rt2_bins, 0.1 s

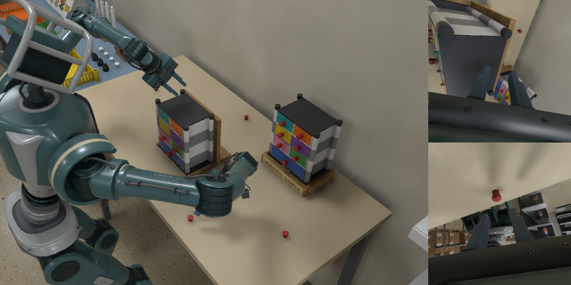R 329 -278 62, -68 25 -69, -34 -94 0, 35. L 479 34 275, 59 -17 -79, 80 0 60, 31. Base. Camera -166 -988 1088, 46 59 -66, 80 -61 2

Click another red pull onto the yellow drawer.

0 128 128 128 128 128 128 175 149 129 124 106 135 148 183 128 128 128
